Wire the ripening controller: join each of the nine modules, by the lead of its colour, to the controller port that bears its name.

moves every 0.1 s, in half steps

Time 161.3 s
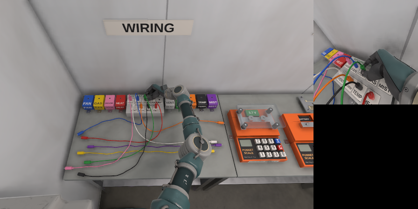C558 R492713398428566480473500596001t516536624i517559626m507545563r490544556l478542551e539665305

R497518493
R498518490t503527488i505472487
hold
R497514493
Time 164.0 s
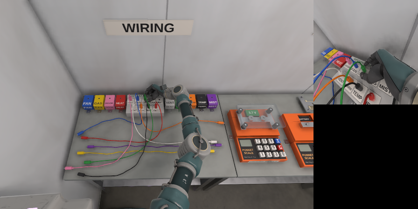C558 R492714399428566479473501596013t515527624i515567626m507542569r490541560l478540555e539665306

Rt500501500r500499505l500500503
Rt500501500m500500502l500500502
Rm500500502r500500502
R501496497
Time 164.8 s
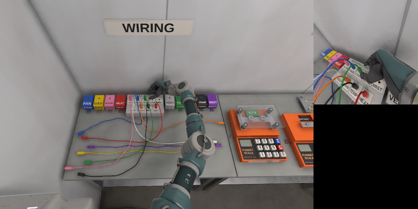C558 R499706400431570481474501597012t515527624i515566626m506543574r490540566l479539559e542661305

R541426473505502470500e578438468
R534428451506504463500
R530436431506504461500
R530440425506504463500
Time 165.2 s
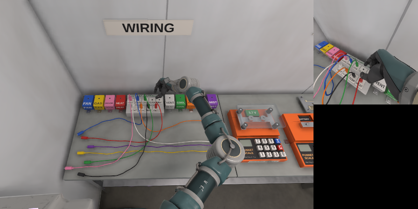C558 R507693389451586485477504597012t515527624i515566626m506543574r490540566l479539560e560647296

R530446421506504463500
R531450418504504462500
R532456415504504462500
R534464415504504462500
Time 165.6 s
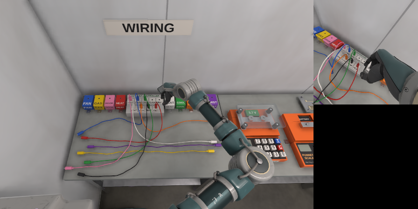C558 R516684372476596490482505598012t515527624i515566626m506543574r490540566l479539560e572637283

R536470414504504462500
R539476415504502462500
R539484417504502462500
R540490419504504462500e524486447
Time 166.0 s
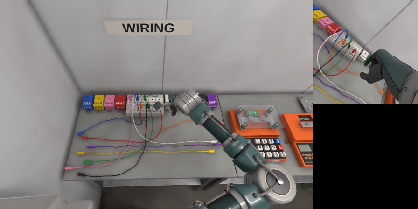C558 R525679355502600494487506599012t515527624i515566626m506543574r490540566l479539560e579632271

R541498421503504460500
R542504424505504459500
R544516428505504459500
R545522432503504460500
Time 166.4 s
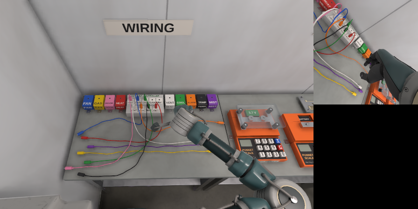C558 R536681339531595498491505599012t515527624i515566626m506543574r490540566l479539560e583631260

R545528436503504460500
R545536441504504462500
R546546449506504461500
R548554454506504461500
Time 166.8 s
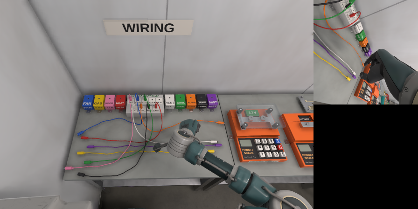C558 R547689328556583499496504600012t515527624i515566626m506543574r490540566l479539560e584633253

R545562462506504461500
R546572470506504461500
R544582482505504464500
R544586491503504471500
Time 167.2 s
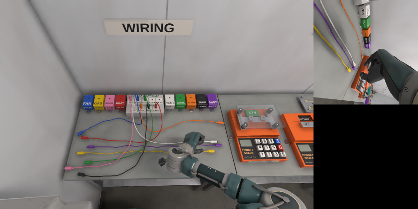C558 R558704322576565500499501600012t515527624i515566626m506543574r490540566l479539560e584638254

R540578499503502481500
R535566501
R525548503e502502504
R516532502
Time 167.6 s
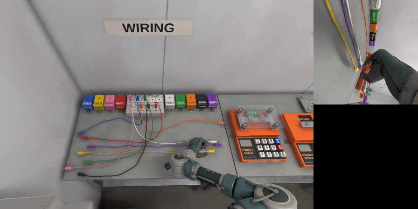C558 R565717323579561500500500600012t515527624i515566626m506543574r490540566l479539560e583641257

R507514501
R501504497
hold
R499498498
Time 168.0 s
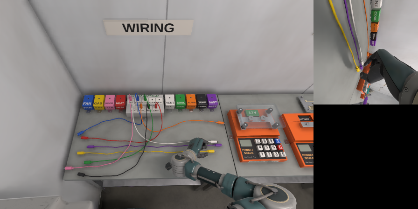C558 R566718323579561500500500600012t515527624i515566626m506543574r490540566l479539560e583642258

R502500499
R517508504
R530518509
R536528509
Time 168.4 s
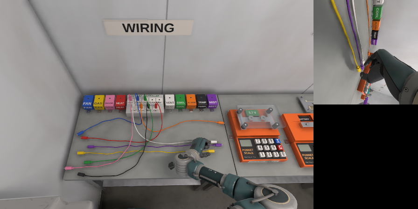C558 R570721324579561500500500600012t515527624i515566626m506543574r490540566l479539560e583642257

R533534508
R523532504
R513524499
R504512498
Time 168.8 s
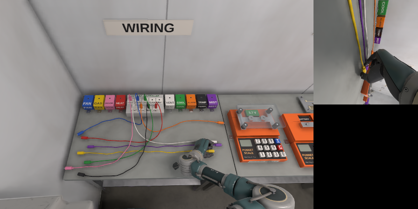C558 R575727325579561500500500600012t514527624i515566626m506543574r490540566l479539560e583643257

hold
R500504496498500501500
hold
Rt501502500i500496500
R499502498t501504500i501494500
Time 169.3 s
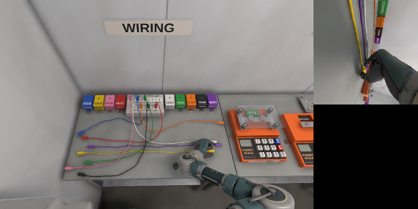C558 R575727325579561500500500600011t514528624i515566626m506543574r490540566l479539560e583643257

R499500498t501505500i501493500
R500500496t501504500i501492499
Rt500504500i501491499
Rt500504500i501492499
